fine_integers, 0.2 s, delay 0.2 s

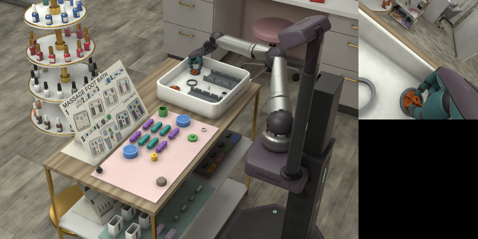R 666 -363 50, 0 -1 -100, 100 -5 0, 10, tips 16 29 124, 16 63 125, 7 46 63, -10 43 56, -22 42 51. Base. Camera -449 1700 1474, 41 -69 -60, -86 -51 0
66628,-36345,5022,22709,21582,-66,992,1618,2940,12420,1562,6312,12543,673,4553,6300,-1007,4329,5552,-2194,4176,5099,0,0,0

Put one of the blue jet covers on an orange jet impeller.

64754,-31958,10575,22456,21837,32,5733,1494,-286,12379,1519,9551,12556,574,4432,7245,-995,4099,6240,-2116,3919,5829,-25,23,0
